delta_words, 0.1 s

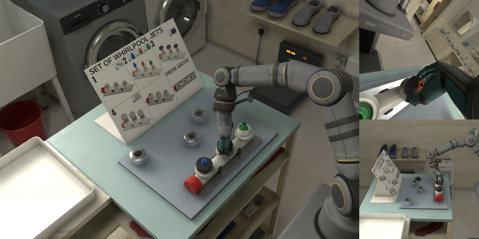R 90 908 796, 1 100 1, -21 1 -98, 45, tips 13 9 105, 18 66 105, 3 67 105. Base. Camera 1849, -4 70 71, 100 6 0

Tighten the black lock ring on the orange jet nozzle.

R left 1 up 1 near 1 cw 38 tipleft 1 close 15t501513498i499491498m500495499 B500500500
